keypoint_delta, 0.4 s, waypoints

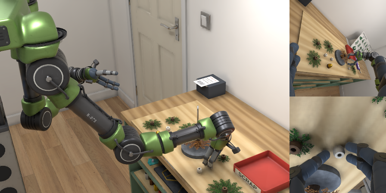R 205 976 1232, -27 96 7, -58 -10 -81, 27, tips 0 -22 145, 12 22 147, -12 22 147. L -185 783 1623, 96 22 -15, 8 -77 -63, 126, tips 0 75 145, 12 -74 147, -12 -74 147. Base. Camera 1005, -3 48 88, 100 6 0

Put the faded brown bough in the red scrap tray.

R471340535539507480546509465t500499500i500501500m500501500 L500500500 B500500500
